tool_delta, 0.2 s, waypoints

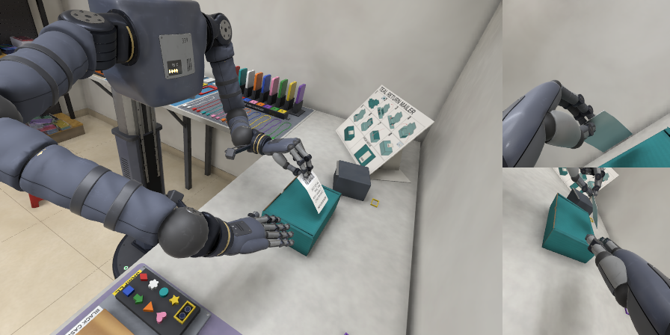R 46 469 363, 19 97 14, 79 -24 56, 28, tips 55 104 75, 27 143 97, 5 151 106, -18 142 101, -40 123 85. L 189 390 571, 70 53 -48, -42 84 33, 0, tips 15 -41 123, 24 -53 125, 6 -52 124, -10 -43 56, -22 -41 51. Base. Camera 1414, 7 56 83, 99 -12 0

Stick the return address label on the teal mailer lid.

R500499500500500500500t499500500m500503495r500503496l500499501 L502505505500501499500t500493497i499504498m500504498r500501500l500500500 B500500500
